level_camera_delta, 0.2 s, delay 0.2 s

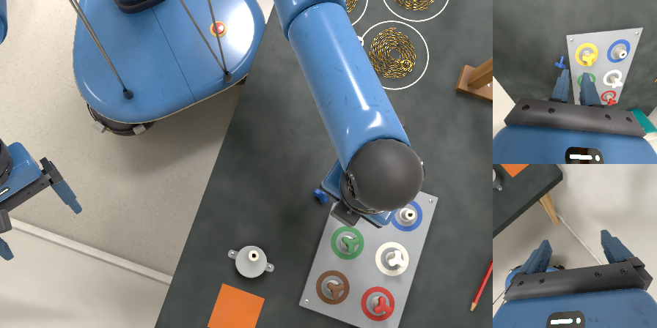R -278 674 -3, 15 85 -50, -78 -21 -59, 94. L 156 727 33, 4 100 -7, 82 -8 -57, 24. Camera 1608, 1 99 12, 100 -1 0

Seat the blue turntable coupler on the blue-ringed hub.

R500500500 L481516519523518492500
